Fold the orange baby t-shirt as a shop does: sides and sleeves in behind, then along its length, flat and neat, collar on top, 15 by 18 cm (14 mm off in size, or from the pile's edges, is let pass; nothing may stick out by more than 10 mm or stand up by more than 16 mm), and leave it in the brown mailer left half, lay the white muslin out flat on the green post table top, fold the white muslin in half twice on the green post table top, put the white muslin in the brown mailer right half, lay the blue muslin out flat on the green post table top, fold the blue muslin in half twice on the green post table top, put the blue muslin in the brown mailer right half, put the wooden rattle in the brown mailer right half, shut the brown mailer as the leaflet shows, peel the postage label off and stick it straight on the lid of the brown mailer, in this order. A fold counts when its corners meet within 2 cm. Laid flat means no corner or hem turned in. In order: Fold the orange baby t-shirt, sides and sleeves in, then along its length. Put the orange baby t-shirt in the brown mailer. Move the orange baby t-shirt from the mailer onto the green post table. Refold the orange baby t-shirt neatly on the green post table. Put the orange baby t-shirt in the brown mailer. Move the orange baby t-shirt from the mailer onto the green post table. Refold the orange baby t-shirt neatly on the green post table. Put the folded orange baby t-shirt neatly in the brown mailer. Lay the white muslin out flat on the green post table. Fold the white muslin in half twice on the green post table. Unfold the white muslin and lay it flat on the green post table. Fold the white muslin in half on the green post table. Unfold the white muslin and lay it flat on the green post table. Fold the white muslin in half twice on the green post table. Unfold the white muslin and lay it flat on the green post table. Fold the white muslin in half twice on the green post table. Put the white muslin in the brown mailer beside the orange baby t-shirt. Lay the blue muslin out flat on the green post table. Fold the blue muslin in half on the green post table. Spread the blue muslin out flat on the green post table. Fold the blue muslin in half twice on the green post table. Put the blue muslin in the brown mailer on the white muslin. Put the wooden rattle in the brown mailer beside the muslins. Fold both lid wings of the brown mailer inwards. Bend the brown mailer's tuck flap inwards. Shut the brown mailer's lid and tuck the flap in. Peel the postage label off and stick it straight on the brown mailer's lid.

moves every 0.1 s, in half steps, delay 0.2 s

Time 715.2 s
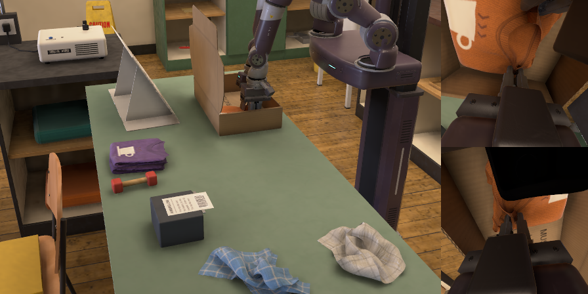C528 R523702704481597486406478474010e555581727 L529700676495600498596505528003e561580676

R498498500500500500495
hold
hold
hold
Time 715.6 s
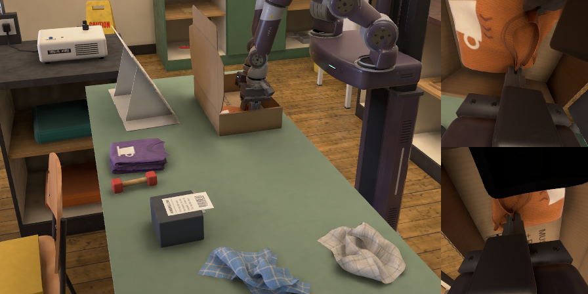C528 R523702704481597486406478474004e554581727 L529700676494600499596506528003e561580675

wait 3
R500494500 L500494502498500502500
R500488500498500502500 L500488502497500505500
R498484502499500504500 L500484500496500509500
R498480502499500506500 L500480500496500511500
R498478500499500506500 L498478498496500513500
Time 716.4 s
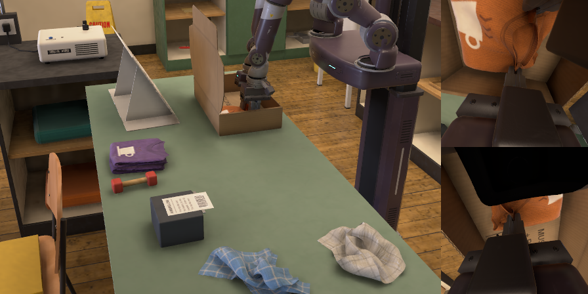C528 R522700704480597485406477474004e555579728 L529699676491600497596509527003e562578676

R498478500499500506500 L498478498495500515500
R496478501499500506500 L496478501495500515500e522484506
R496478501500500508500 L498480500497500515500
R496480501500500508500 L498484500497500515500
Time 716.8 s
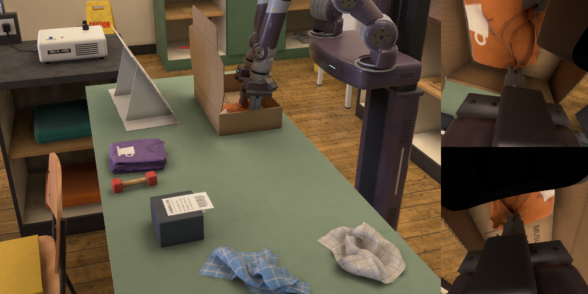C528 R521695704475596485407472475004e558576729 L528694676481598494594520527003e567574677

R498482500499500506500 L500484500496500513500
R500486500 L502488500496500511500
R500490500501500504500 L502492498498500509500
hold
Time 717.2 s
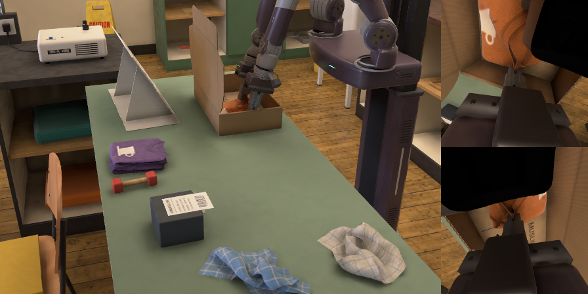C528 R520691704470594484409467475004e560573730 L527691676471595492592531526003e576574678

R500496500
hold
hold
R504504501500500498500 L502498502
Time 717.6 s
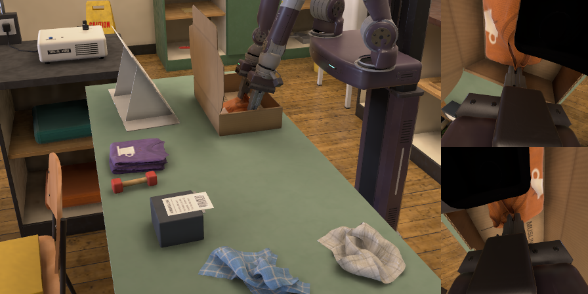C528 R520690704469594484409466475004e561573730 L527690675468594491591533526003e577575677

R504508501
R504512501499500496500
R508514500501500494500
R508518500501500494500
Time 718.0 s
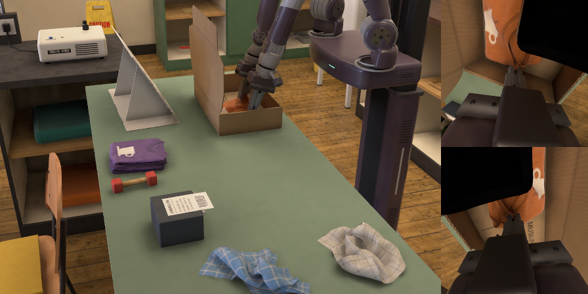C528 R520692704470594484409467475004e560575730 L527690676468594491591533526003e577575677

R508520500500500492500
R506520501500500492500
R506520501500500492500
R506518501501500494500
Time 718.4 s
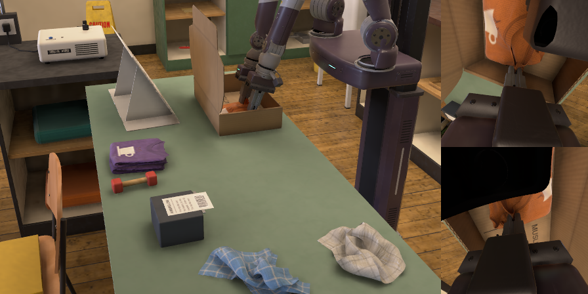C528 R522696704476596485407473475004e557577728 L527690675468594491591533526003e577575677

R506516501501500494500
R504512499501500496500
R502510502501500496510
R506506501501500496500
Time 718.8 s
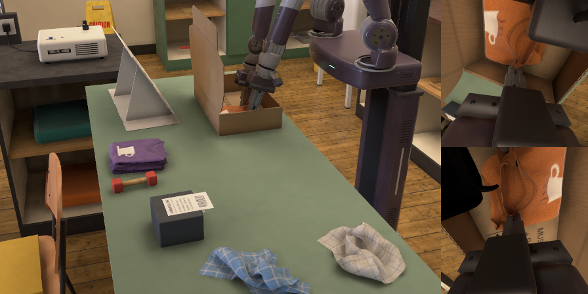C528 R522701704481597486406478474004e554580727 L527690676468594491591533526003e577575677

R509502502501500496512
R509498502501500496500
R507500503501500496504
R506500501
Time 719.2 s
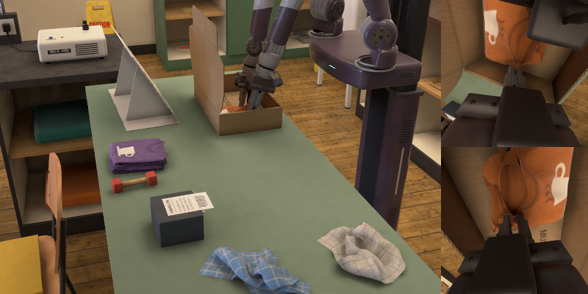C528 R523702704485598487405482474018e552580726 L527690675468594491591533526003e577575677

R506500501501500496504
R507498503501500496500
R505498503501500496504
R504498501501500496500
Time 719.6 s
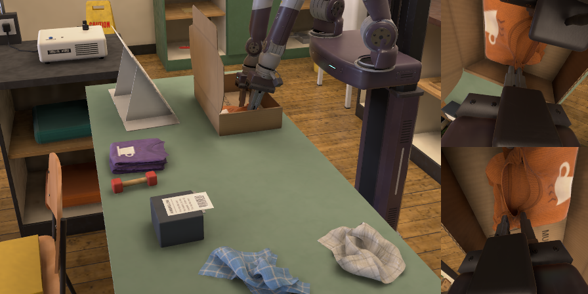C528 R525702704488598488405485474026e550580725 L527690676468594491591533526003e577575677

R506500501501500496504
R506500501501500496500
R506498501501500496506
R504490501501500496500
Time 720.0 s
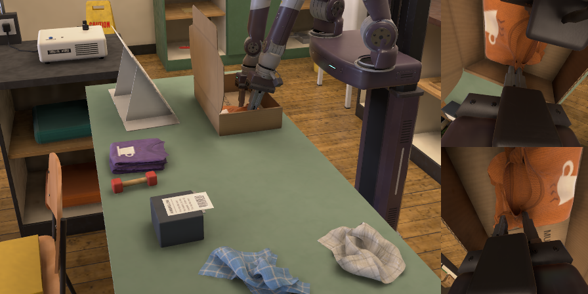C528 R525702705491599488404488474034e549579724 L527690675468594491591533526003e577575677

R505484503506500497506
R503476506508500500500
R503470504509500502504
R502468502509500502500
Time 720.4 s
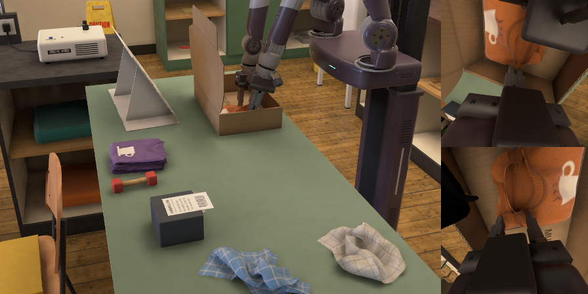C528 R526700705494599491404492474046e550576724 L527690676468594491591533526003e577575677

R500468500509502502500
R500474500
R500480500
hold
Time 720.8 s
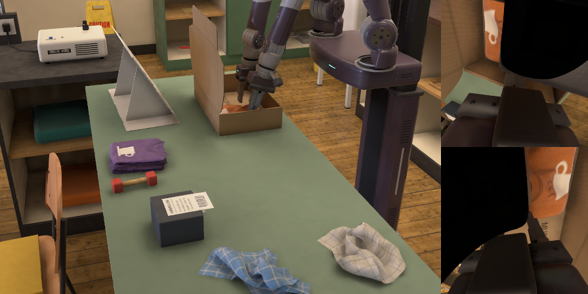C528 R526693705492600497404491474050e554572724 L527690675468594491591533526003e577575677

R502496502
hold
R502498500
hold
hold
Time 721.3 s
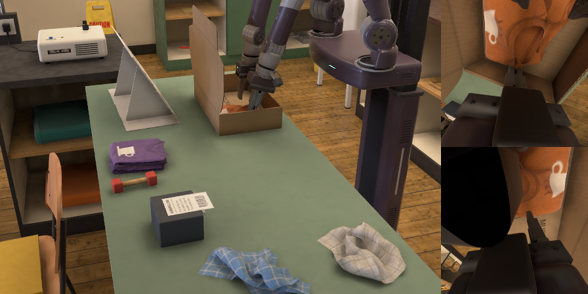C528 R526691705492600497404492474050e554571725 L527690675468594491591533526003e577575677

R501496504501500504500 L498492500498500502500
R501492506500500508497 L496486499499500504500
R501486508498500513500 L496482499499500506500
R501484506497500515500 L494478499498500509500
R501482504495500515500 L491476498496500509500
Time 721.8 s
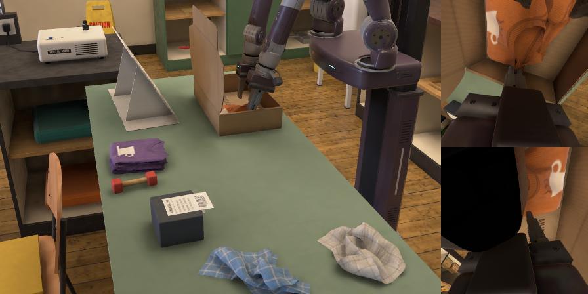C528 R526690706488599497404487474047e556569725 L526688675466594490590535526003e580574677

R501482506495500517497 L487474498496500511500
R501486506495500519500 L486476499498500511500
R501488504495500519500 L486478499498500509500
R501490506495500517500 L486480499498500509500
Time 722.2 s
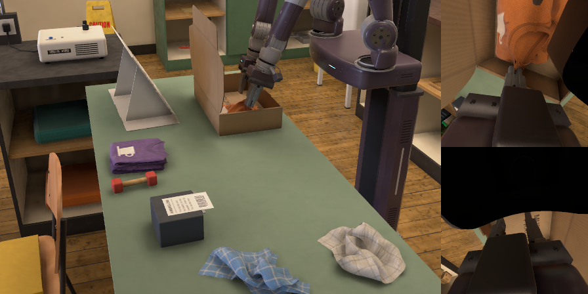C528 R525686707475597493407475474044e563567729 L524683675459591488587542525003e585573677

R499492506496500513500 L486484499498500509500
R501494506498500511500 L489486498497500507500
R500496502498500509497 L491490498499500504500
hold
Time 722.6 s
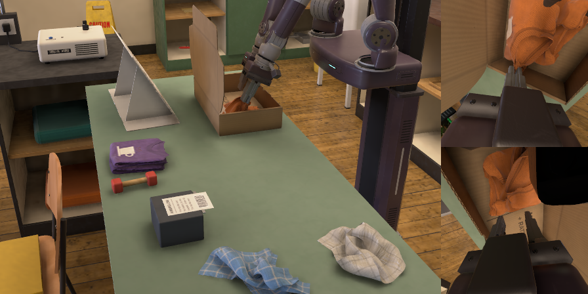C528 R525684707464593490411463475044e572570735 L520680674454588487585548524003e587573677

R502498502500500502497
hold
hold
hold
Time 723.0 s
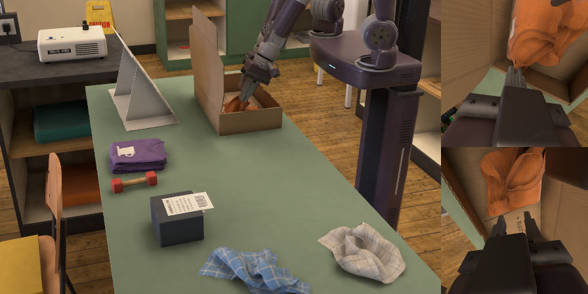C528 R525684708461591489412459476041e574571736 L519679674453587487584549524003e587573677

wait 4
R502496502
hold
hold
hold
R501502496500500500503 L502498500500500502500
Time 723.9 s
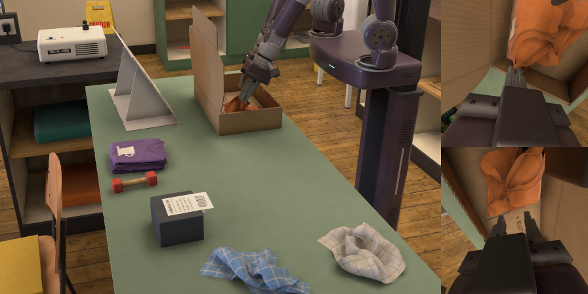C528 R525684708461591489412459476041e574571736 L519679674453587487584549524003e587573677

R501506494500500500507 L502498500502502502500
R498510490 L502496502505504503500
R496512489500500500504 L502498502507504503500
R495514487 L502498500509504502500
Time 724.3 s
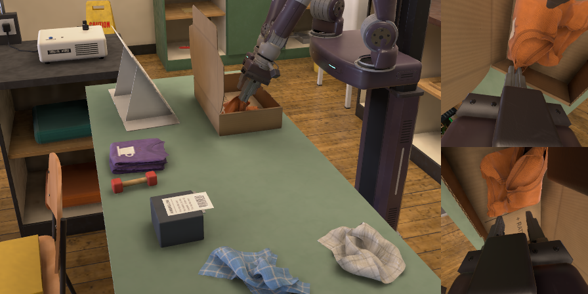C528 R524685706461592490412460476048e573572735 L519679674452587489584549524003e588574676

R495514485498500500504 L502496500509504502500
R497516484 L502496502509504502500
R497516486 L502498502509504502500
R496520491 L502498500509506502500
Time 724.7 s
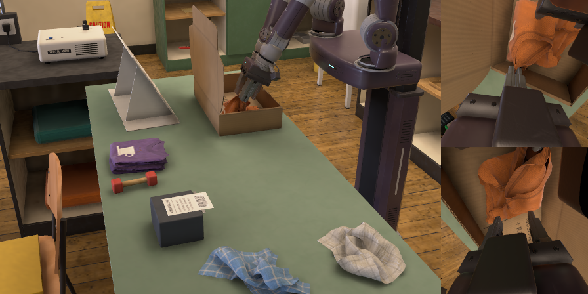C528 R523689703461592489412460476056e571576732 L520679674450587496584549524003e590574674

R495524493 L502500500507506503500
R495522493 L500498500507504503500
R497520494 L502498502507504503500
R493514493500500502500 L504498501506504501500
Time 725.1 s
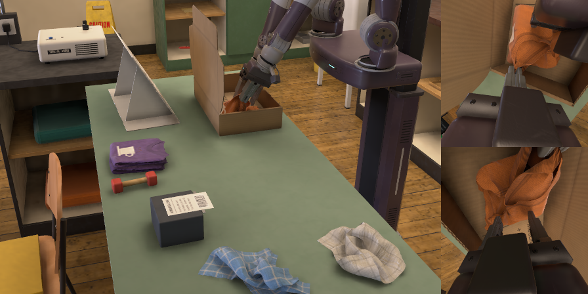C528 R521695701461592489412460476056e569581730 L519679674449586503584549524003e592575672

R489508494 L502496502504502501500
R483502495498500502500 L500500502504502501500
R481500495 L500498500
R485500497
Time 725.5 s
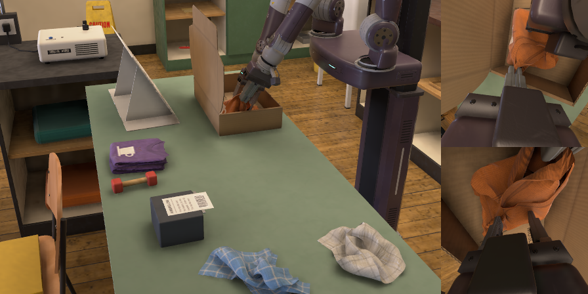C528 R518697699460591489412459476056e567584729 L519679674448585508584549524003e593576671

R489500498500500502500 L502498502
R494498499
hold
hold
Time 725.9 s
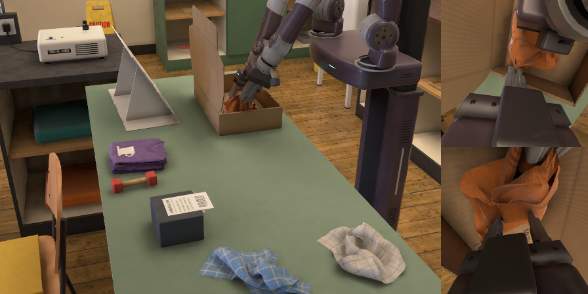C528 R516697699460591489412458476056e566585728 L520679674448585508584549524003e593576670

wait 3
R507498503
R513498504
R517498505
R522500508500500498500 L500498500
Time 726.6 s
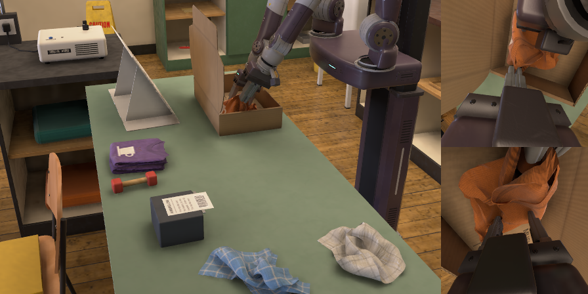C528 R516697699460591489412458476056e567585729 L520679674448585508584549524003e593576670

R522498508 L500500500498498500500
R520496508502500498497 L502500500496498501500
R514490510502500498500 L502498502494498499500
R510482510 L502496502493496497500
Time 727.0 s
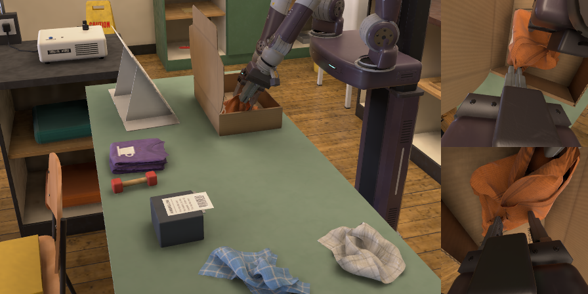C528 R521697700460591489412459476056e569584730 L519679674448585507584549524003e593576671

R506476509500500498500 L500498502493496497500
R502474512501500496500 L500498500492496500500
R501476514 L502498500492496500500
R499480514 L502496502494496499500
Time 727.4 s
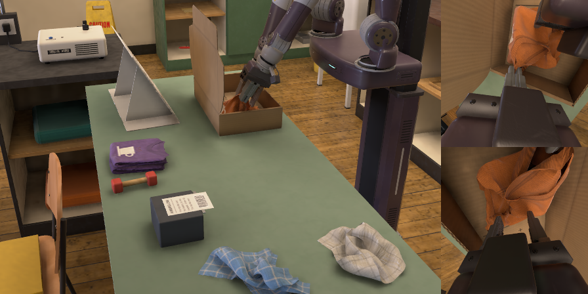C528 R522693702462592489411460476053e569579731 L519679674449586501584549524003e591575673

R497482517 L502496502493496497500
R495484517500500498497 L504498501491496498500
R495484517500500498497 L504500501492496500500
R496484521 L502498500494496499500
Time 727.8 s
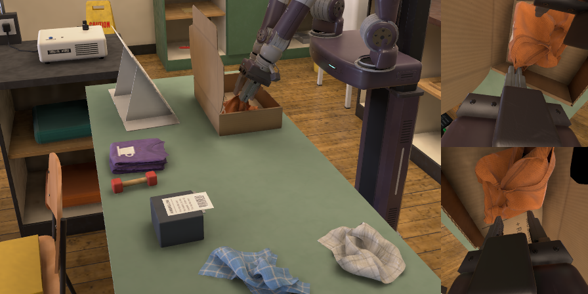C528 R521689706463592490411462476053e569575734 L520679674451587495584549524003e590574675

R495486519 L502496500493496497500
R495488515502500500500 L504498501493496497500
R496490513
R498492509 L502498500498498500500
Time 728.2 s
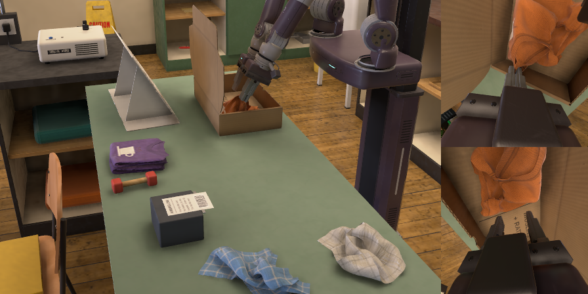C528 R520686710464593490411462476050e568571736 L520679674452587488584549524003e588573676

R501494504
R502496502 L502498500498500500500
hold
hold
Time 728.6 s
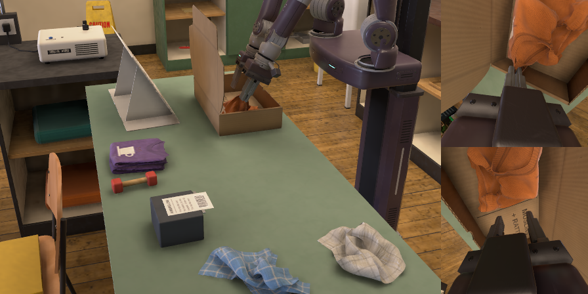C528 R519685711464593490411463475050e568570737 L520679674453587486584549524003e588573677

L505498503
L511498504502500498500
L515498503
L517500503500500498500
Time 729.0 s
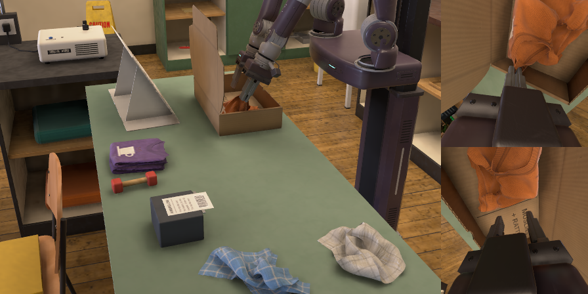C528 R519684711464593490411463475050e568570736 L520679674453587486584549524003e588573677

L519500505502500498500
L521500504501500496500
L519500505
L517498505502500498500
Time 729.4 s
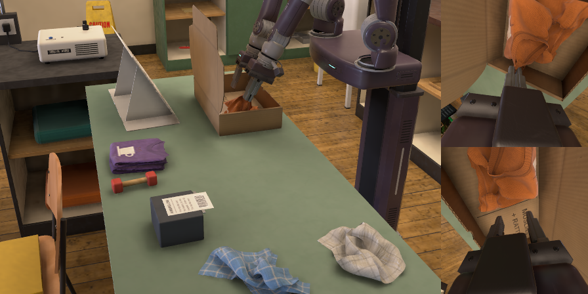C528 R519684711464593490411463475050e568570736 L524679675455588487585547524003e590571677

L515498505502500498500
L511500502
L506500501500500498500
hold
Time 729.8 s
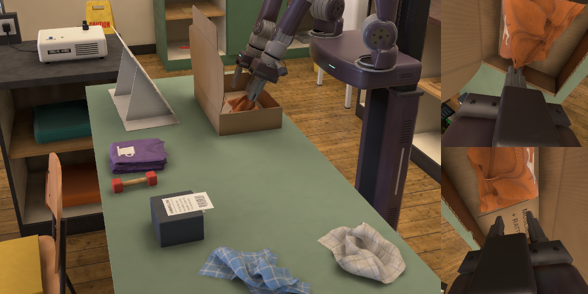C528 R519684711464593490411463475050e568570736 L527679676457589488586545524003e591571677

hold
hold
hold
hold
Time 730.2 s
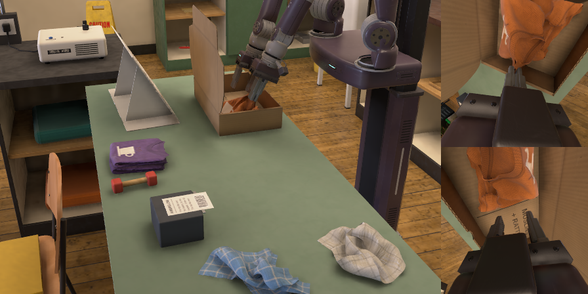C528 R519684711464593490411463475050e568570736 L528679676457590488586544524003e590570677

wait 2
R502498502500500500497 L502498502
R502498502500500500497 L507500503
R502498502500500500496 L511504502502500498500
R503500504 L515510503501500494500
R503500504500500498495 L517514505501500494500
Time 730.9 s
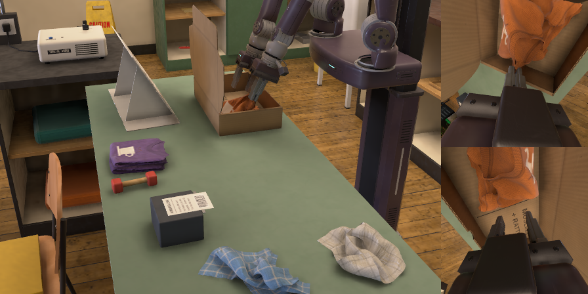C528 R519684711464593490411463475044e568570737 L528679676458590488586544524003e590570677

L518514507503500493500
R503498504500500498496 L522516506502500491500
R503498504 L521516504502500491500
R503500504502500500494 L519518505502500491500
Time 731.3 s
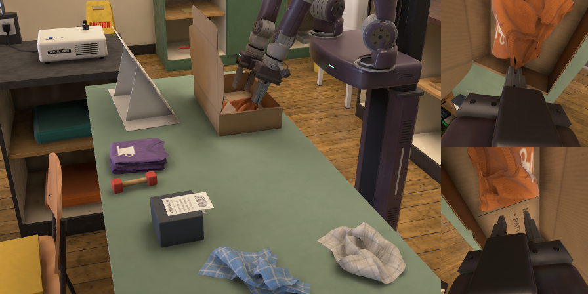C528 R519685712465593490410464475035e567570737 L532683677463592489589539525003e588571678

R501498504 L515520505503500493500
R501498504500500498494 L515522505502500491500
R501498504500500498500 L515522503502500491500
R501498504500500498494 L513522504502500491500
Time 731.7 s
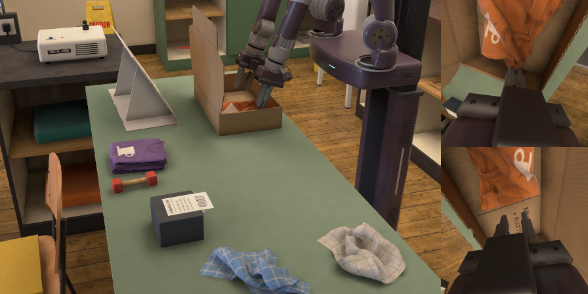C528 R519685713466594491410465475023e566569737 L535688678468594491591533526003e584572679

R503498504 L511522504502500491500
R502498502502500500492 L509522504502500491500
R498496500 L509522502502500491500
R494498501500500498500 L506522501502500491500
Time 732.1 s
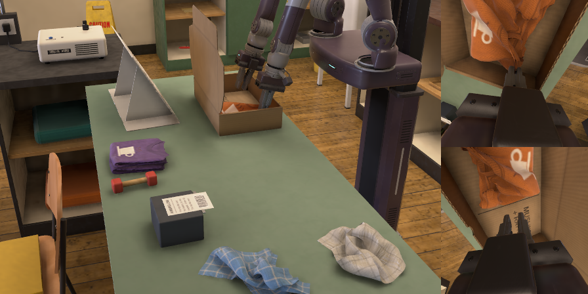C528 R519685713467594491409466475009e565569736 L537693679475597492593526526003e578574680

R492498500500500498500 L506522501503500493500
R489496498502500498491 L504520501503500493500
R494496499 L504514501503500493500
R496498499 L504510501
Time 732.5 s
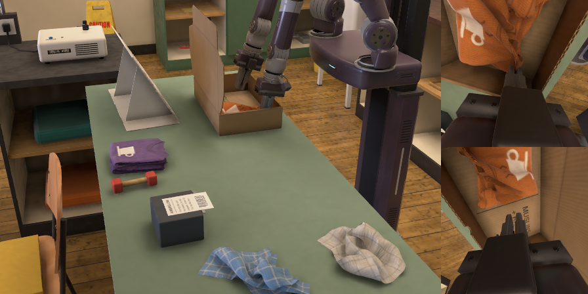C528 R518684713468594491409467475000e562568735 L538698679481598494594520527003e571577680

hold
L502500502500500500500
hold
R500498500 L502500500
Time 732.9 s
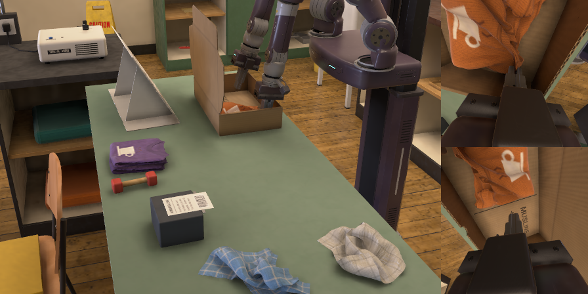C528 R516684713469595492409468475000e561567735 L539700679484599495595517527003e570578680

hold
L502498500
hold
hold
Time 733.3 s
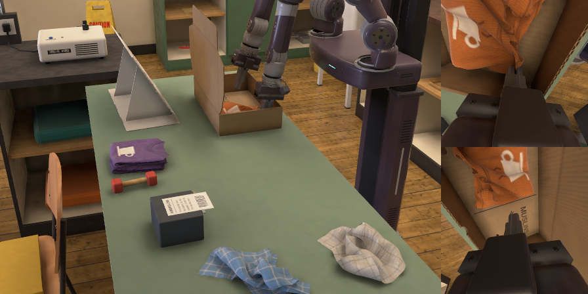C528 R516684713469595492409468475000e561567735 L539700679484599495595517527003e569578680

R505494503498500500510 L500490498500500502500
R507488505498500502509 L495482497499500506500
R507482507 L491474498498500509500
R510480508499500504506 L489466498496500511500
R508478509499500506500 L487462494496500513500
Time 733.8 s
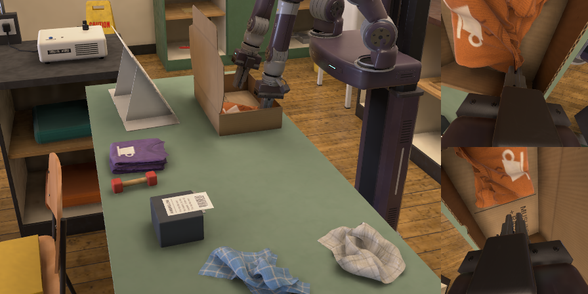C528 R517682714468594491409467475008e563566736 L538698679481598495594520527003e573576679

R505474507499500506507 L482460493496500513500
R501474506499500504500 L476462492496500513500
R499474506499500504508 L472464491494500513500
R499472504499500506500 L470464491494500513500
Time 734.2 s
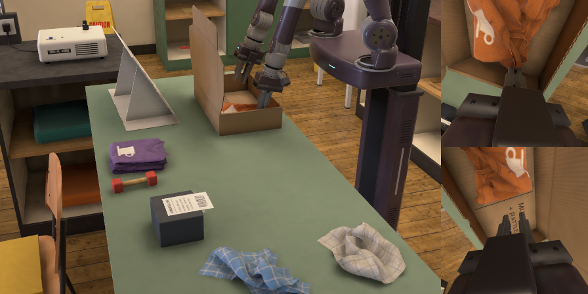C528 R518677715464593490411463475021e568563740 L534689678472596492592530526003e581572678

R501470504500500508507 L470462493496500513500
R501470504497500507500 L474462493496500513500
R500472502497500507506 L474460493496500513500
R500472502499500506500 L479460496496500511500
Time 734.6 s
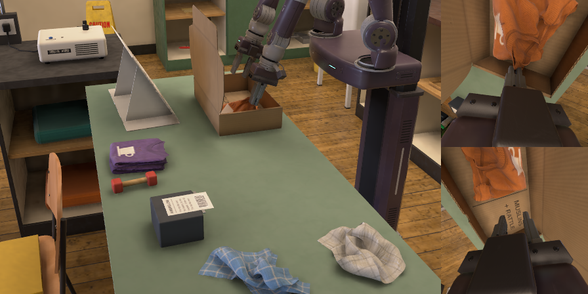C528 R518671716459591489413458476036e573560743 L527681676462592489588539525003e585569677

R498472502499500506506 L481458497498500509500
R498472500498500509500 L483456497498500509500
R500472500498500509505 L486458499497500507500
R500472500499500506500 L488458500497500507500
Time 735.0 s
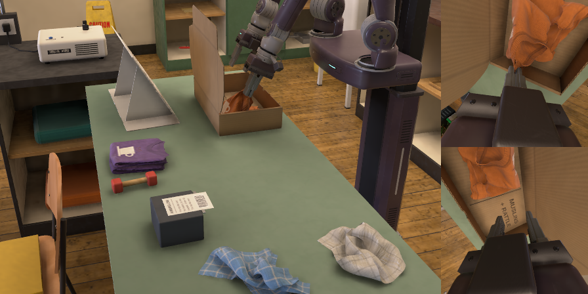C528 R517665717455588487415453476048e578557746 L522672675455589487585546524003e589565677

R500476502499500506503 L487462498497500507500
R500482500499500506500 L489470498499500506500
R500486500 L494478499
R502492500 L498486500498500502500
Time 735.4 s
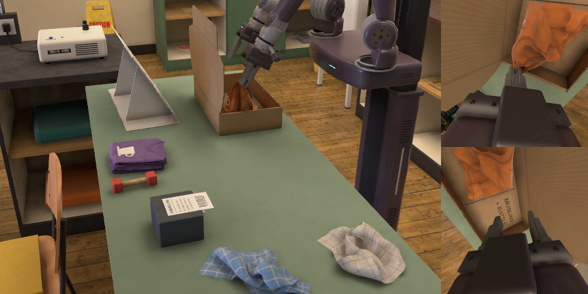C528 R517660717450586486418448477056e582556748 L519664674451586486583551523003e592562677

R502496500498500500500 L500496500
hold
hold
hold
